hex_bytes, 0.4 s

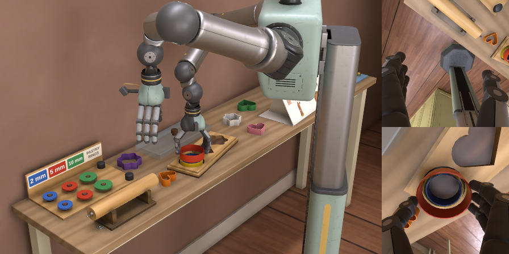R 5 984 1871, 0 100 -1, 97 0 26, 92, tips 0 -57 145, 23 48 147, 0 52 146, -23 47 147. L -115 716 1501, 0 100 0, 19 0 98, 126, tips 0 76 145, 23 -74 147, 0 -74 147, -23 -74 147. Base. Camera 1879, 0 43 90, 100 0 0

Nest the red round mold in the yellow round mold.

7E17DE82480080080064A800800800800800800800800800800800800800800800800800800000800800800800800800800800800800800800800800800
